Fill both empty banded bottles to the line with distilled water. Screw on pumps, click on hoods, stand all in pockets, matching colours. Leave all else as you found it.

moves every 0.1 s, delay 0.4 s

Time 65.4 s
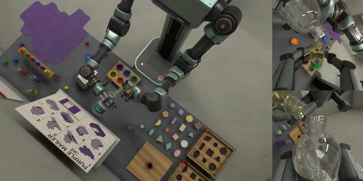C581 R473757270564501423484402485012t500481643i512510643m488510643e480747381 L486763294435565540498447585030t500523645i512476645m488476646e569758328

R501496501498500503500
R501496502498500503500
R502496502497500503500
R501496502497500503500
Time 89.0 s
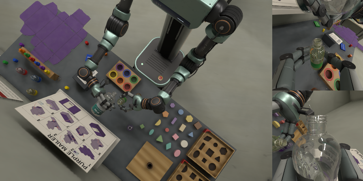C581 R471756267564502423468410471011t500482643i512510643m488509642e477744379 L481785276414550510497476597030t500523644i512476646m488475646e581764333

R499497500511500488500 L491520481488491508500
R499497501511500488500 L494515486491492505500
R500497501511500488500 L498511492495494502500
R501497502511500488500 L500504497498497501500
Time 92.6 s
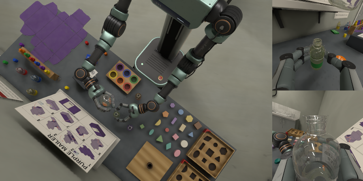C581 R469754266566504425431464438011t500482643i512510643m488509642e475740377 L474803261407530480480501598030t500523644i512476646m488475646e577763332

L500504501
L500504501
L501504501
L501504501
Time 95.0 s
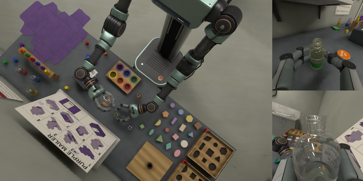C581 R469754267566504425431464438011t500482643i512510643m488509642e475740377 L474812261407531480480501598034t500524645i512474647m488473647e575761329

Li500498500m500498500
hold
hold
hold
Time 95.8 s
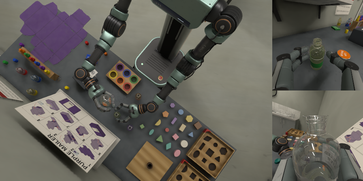C581 R469754267566504425431464438011t500482643i512510643m488509642e475740377 L474812261407531480480501598046t500532646i512469646m488469646e575761329

L507492502
L512487504
L517482505500499500500
L523476506
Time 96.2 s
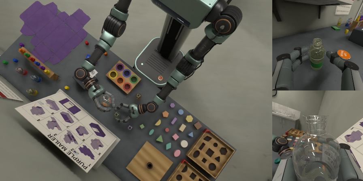C581 R469754267566504425431464438011t500482643i512510643m488509642e475740377 L474812261407531480480501598046t500532646i512469646m488469646e575761329

L529471506t500502500i500498501m500498501
L536473504500498501500t500504500i500496501m500496501
L542480500500496502500m500497500
L544490489500494502500i500498500
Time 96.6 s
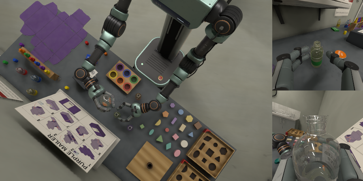C581 R469754267566504425431464437011t500482643i512510643m488509642e475740377 L481805262407531479479501598046t500532646i512469646m488469646e583765335

L540498476500492502500
L530502467500491502500
L519505465500493502500
L510503470500494501500
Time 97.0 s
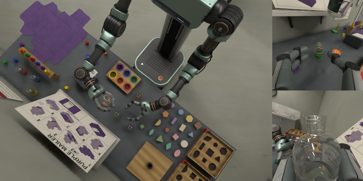C581 R469754267566504425431463437011t500482643i512510643m488509642e475740377 L497797262408530475474501597053t500535646i512466647m488466647e598769340

L505502480500496501500
L502500491
L502499497499499500500
hold
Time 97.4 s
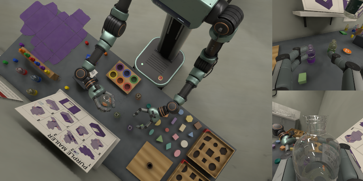C581 R469754266566504425431464438011t500482643i512510643m488509642e475740377 L506799247410528466464500593053t500536646i512465647m488465647e602767333

hold
hold
hold
hold
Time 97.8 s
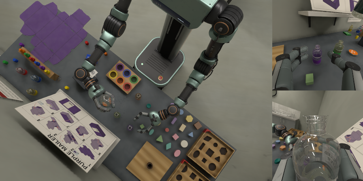C581 R469754267566504425431464438011t500482643i512510643m488509642e475740377 L507799245411528464462500593053t500536646i512465647m488465647e602766331

L497502501
L492507500
L486515497
L482520495t500497500i500504500m500504500
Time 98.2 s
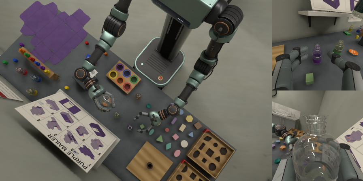C581 R469754266566504425431464438011t500482643i512510643m488509642e475740377 L507799245411528464462500593053t500536646i512465647m488465647e602766331

L481521494t500492498i500507498m500506499
L484517495t500497500i500504500m500503500
L488512497t500495500i500505500m500505500
L493508498t500496501i500504501
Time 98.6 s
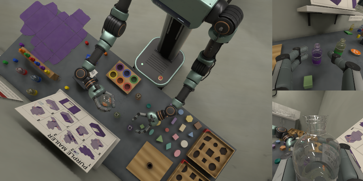C581 R470754267566504425431464438011t500482643i512510643m488509642e475740377 L502805243411527464462500593052t500535646i512466647m488466647e595765329

L497503500i500505500m500505500
L499500501t500495500i500505500m500505500
Lt500495500i500505500
Lt500494498i500504499m500504499
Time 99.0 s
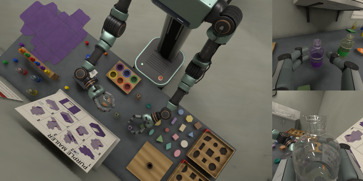C581 R469754266566504425431464438011t500482643i512510643m488509642e475740377 L496811241411527464462500593039t500529645i512472647m488472646e587762324

Lt500482493i500514495m500513496
Lt500471487i500522491m500521492
Lt500469485i500525490m500524491
Lt500470486
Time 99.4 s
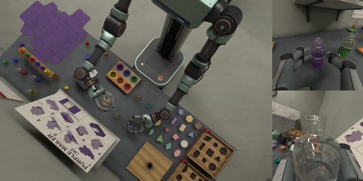C581 R469754267566504425431464438011t500482643i512510643m488509642e475740377 L496812241411528464462500593035t500526646i512475647m488474647e587762323

L501497501
R498498500500501501500 L501492501
R496498499 L501485501
R499498501498500503500 L500474502500501500500
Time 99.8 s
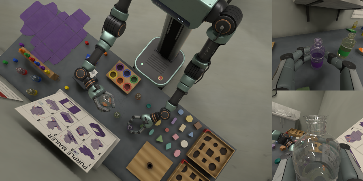C581 R469754266566504425431464438011t500482643i512510643m488509642e475740377 L496812241411528464462500593031t500524644i512476646m488476646e587762323

R504498505496499504500 L498465505501502500500
R505499505494499507500 L495461514505506499500
R503498503492500509500 L493465524508510497500
R501498502490500511500 L492470530511512494500
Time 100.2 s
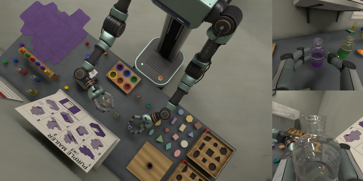C581 R468754266565504424431462438011t500482643i512510643m488509642e474739376 L496807241411528464463500593030t500524644i512476646m488476646e589763325

R501499502490500512500 L492475532513511493500
R500499501490500513500 L492475534513511492500
R500498501490500512500 L492475535513511491500
R501498502489500512500 L493473537513510490500
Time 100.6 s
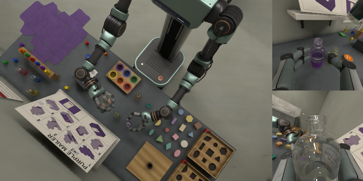C581 R469754267565504424436450442011t500482643i512510643m488509642e475741377 L493794247409533475471494596030t500524644i512476646m488476646e592764327

R501498502489500512500 L493472538514510490500
R501499502490500512500 L494472538513510490500
R501498502491500511500 L493472538513510490500
R501498502491500510500 L494472540513510490500
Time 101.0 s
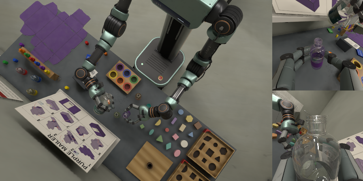C581 R469754266565503424447430452011t500482643i512510643m488509642e475741377 L490783263412548498485477596030t500524644i512476646m488476646e589764328

R502498503492500509500 L494472540513509490500
R502497503493500509500 L496474538513508490500
R503497503493500508500 L497476535511508491500
R503496503493500508500 L499482526508506494500
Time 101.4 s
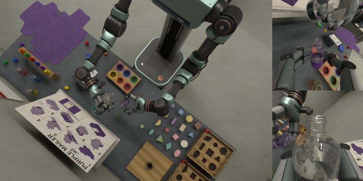C581 R469755267565502424459417463011t500482643i512510643m488509642e475742377 L487773279421558519493460592030t500523644i512476646m488476646e580762328

R503497503494500508500 L500489516505504496500
R503496503494500508500 L501494508
R503496503493500508500 L501497503501501499500
R504497504493500508500
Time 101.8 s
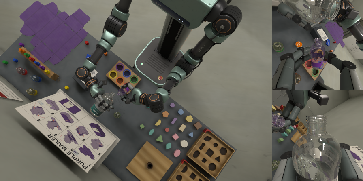C581 R470754267564501424468410471011t500482643i512510643m488509642e476743378 L485764293431563536497448585030t500523644i512476646m488476646e571759329

R503496504493500508500
R503497503494500507500
R502497503494500507500
R502498502496500505500
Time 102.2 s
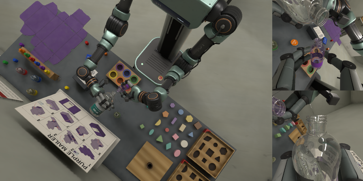C581 R471753268564501423477405479011t500482643i512510643m488509642e477744379 L485762295433563539497446584030t500523644i512476646m488476646e570759329

R502497502497500504500
hold
hold
hold
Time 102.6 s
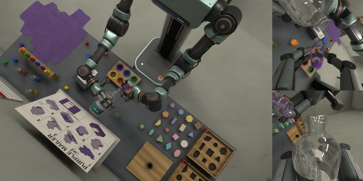C581 R471753269564501423487402488011t500482643i512510643m488509642e478746380 L485763295433563539497445584030t500523644i512476646m488476646e569759329

hold
hold
hold
hold
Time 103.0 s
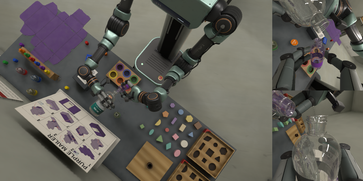C581 R472753269564501423489401489011t500482643i512510643m488509642e479746380 L485763294433563539497445584030t500523644i512476646m488476646e570759329

R501499502
R501500503499499501500
R502501503498499502500
R502501503498499503500
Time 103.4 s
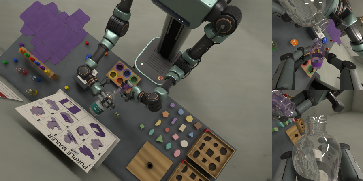C581 R472753269564501423488401489011t500482643i512510643m488509642e479746380 L485763294433563539497445584030t500523644i512476646m488476646e570759329

R503502504498499503500
R503502504498499503500
R503501504498499502500
R502500503
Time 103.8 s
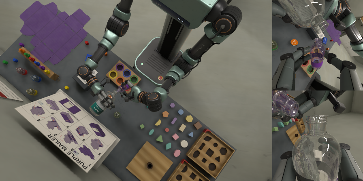C581 R472753269565500424490401491011t500482643i512510643m488509642e478746380 L485763294433563539497445584030t500523644i512476646m488476646e570759329

R502499502499499501500
R501499502
hold
hold
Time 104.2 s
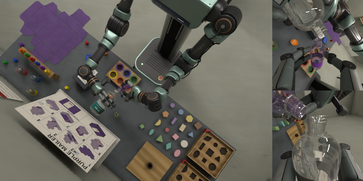C581 R473755270566500425493400493011t500482643i512510643m488509642e478746381 L485763294433563539497445584030t500523644i512476646m488476646e570759329

hold
hold
hold
hold
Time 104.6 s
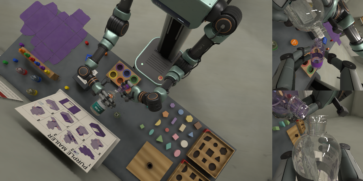C581 R473755270566500425493400494011t500482643i512510643m488509642e478746380 L485763294433563539497445584030t500523644i512476646m488476646e570759329

hold
hold
Lt500471487i500525490m500524491
hold
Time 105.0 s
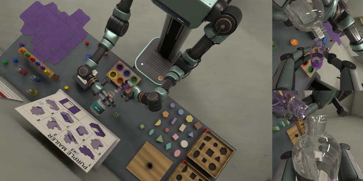C581 R473755270566500425493400494011t500482643i512510643m488509642e478746380 L485763294433563539497445584030t500523644i512476646m488476646e570759329

hold
hold
hold
hold
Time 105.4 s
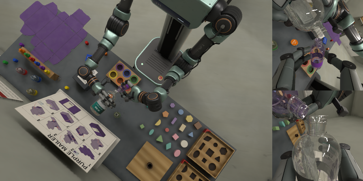C581 R473755270566500425493400494011t500482643i512510643m488509642e478746380 L485763294433563539497445584030t500524644i512476646m488476646e570759329

R501497501500500501500
R502497501499500502500
R502496501498500503500
R502497501497500503500
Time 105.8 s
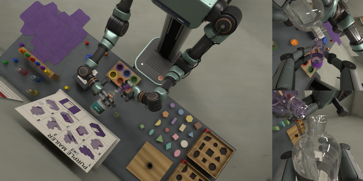C581 R473755270566500425493400494011t500482643i512510643m488509642e478746380 L485763294433563539497445584030t500524644i512476646m488476646e570759329

R501496501497500503500
R501496502498500503500
R502496502498500503500
hold
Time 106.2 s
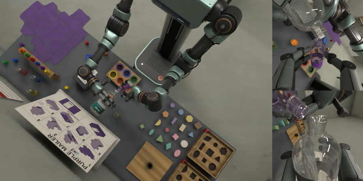C581 R473754270566500425496400496011t500482643i512510643m488509642e478746380 L485763294433563539497445584030t500524644i512476646m488476646e570759329

R502498502499500502500
R501498502498500502500
R502498502498500502500
R502498502499500502500
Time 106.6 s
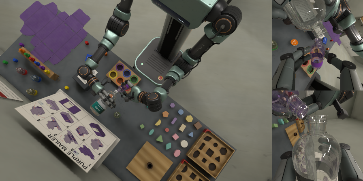C581 R473753270566500425499400499011t500482643i512510643m488509642e479746380 L485763294433563539497445584030t500524644i512476646m488476646e570759329

R502498502499500502500
hold
R501498502
hold
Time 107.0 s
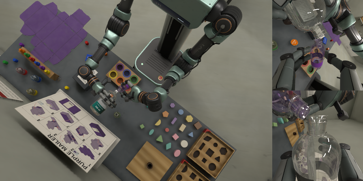C581 R473753270566500425501400501011t500482643i512510643m488509642e479747381 L485763294433563539497445584030t500524644i512476646m488476646e570759329

hold
hold
hold
hold
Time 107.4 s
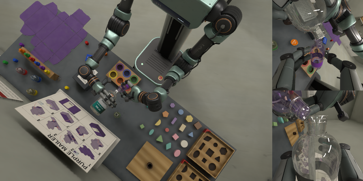C581 R474753270566500425502400502011t500482643i512510643m488509642e479747381 L485763294433563539497445584030t500524644i512476646m488476646e570759329

hold
R501498502499500501500
R501498502499501502500
hold
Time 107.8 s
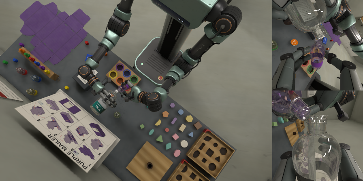C581 R473753270566500425502400502011t500482643i512510643m488509642e479747381 L485763294433563539497445584030t500524644i512476646m488476646e570759329

hold
hold
R501498501
Lt500470486i500524491m500523492
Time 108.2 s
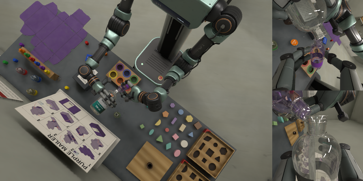C581 R473753271566500425503400503011t500482643i512510643m488509642e480748381 L485763294433563539497445584030t500524644i512476646m488476646e570759329

hold
hold
hold
hold
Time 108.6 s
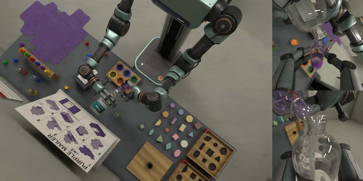C581 R473753271566500425503400503011t500482643i512510643m488509642e480747381 L485763294433563539497445584030t500524644i512476646m488476646e570759329

hold
hold
hold
hold
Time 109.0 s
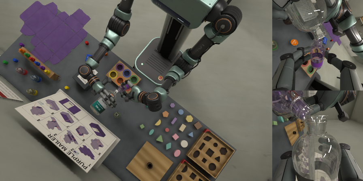C581 R473753271566500425503400503011t500482643i512510643m488509642e480747381 L485763294433563539497445584030t500523644i512476646m488476646e570759329

hold
hold
hold
hold
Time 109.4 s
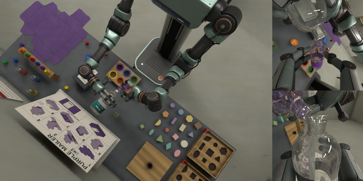C581 R473753271566500425503400503011t500482643i512510643m488509642e480747381 L485763294433563539497445584030t500523644i512476646m488476646e570759329

hold
R501498501
R501497501499499501500
hold
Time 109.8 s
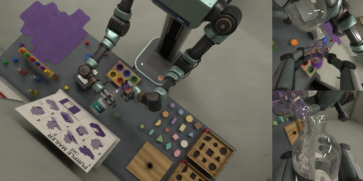C581 R473753271566500425503400503011t500482643i512510643m488509642e480747381 L485763294433563539497445584030t500523644i512476646m488476646e570759329

hold
hold
hold
hold
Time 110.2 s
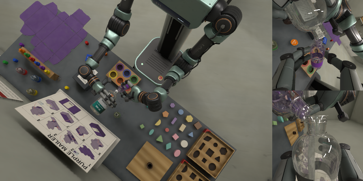C581 R474752270566500425504400504011t500482643i512510643m488509642e479747381 L485763294433563539497445584030t500523644i512476646m488476646e570759329

hold
hold
hold
hold
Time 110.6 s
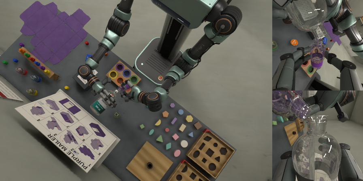C581 R473753270566500425504400504011t500482643i512510643m488509642e479747381 L485763294433563539497445584030t500523644i512476646m488476646e570759329

hold
hold
hold
hold
